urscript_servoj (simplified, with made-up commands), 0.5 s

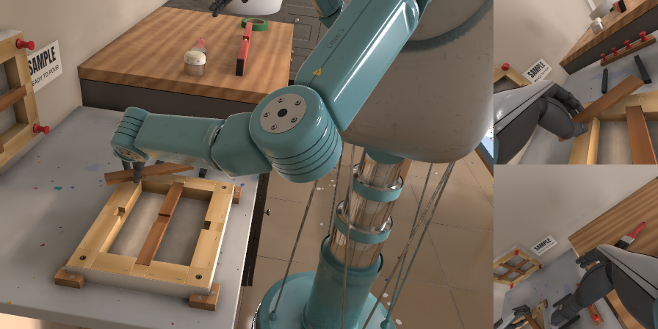R joints 32 19 -24 125 38 -88 98, 460 -44 348, 7 87 -49, 86 -30 -41, 96, tips 15 -12 123, 21 106 124, 4 106 125. L joints 11 55 -27 84 96 -34 -50, 453 349 76, 13 -18 -97, -80 56 -21, 18, tips 14 -27 125, 24 -60 126, 6 -61 125. Torso joints 420. Base. Camera -25 917 579, 31 -78 -54, -90 -43 10
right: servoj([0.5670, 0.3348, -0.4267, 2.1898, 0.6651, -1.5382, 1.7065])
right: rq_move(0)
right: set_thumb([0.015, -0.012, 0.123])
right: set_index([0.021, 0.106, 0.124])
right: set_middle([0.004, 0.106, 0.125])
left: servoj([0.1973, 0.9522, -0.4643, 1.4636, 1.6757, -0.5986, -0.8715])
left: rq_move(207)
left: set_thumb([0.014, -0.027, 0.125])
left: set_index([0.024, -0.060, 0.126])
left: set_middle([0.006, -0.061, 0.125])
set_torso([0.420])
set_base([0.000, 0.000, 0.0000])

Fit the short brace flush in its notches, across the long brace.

left: servoj([0.1595, 0.9296, -0.2870, 1.2308, 2.0196, -1.0337, -1.5478])
left: rq_move(246)
left: set_thumb([0.018, -0.054, 0.116])
left: set_index([0.021, -0.045, 0.121])
left: set_middle([0.005, -0.050, 0.120])
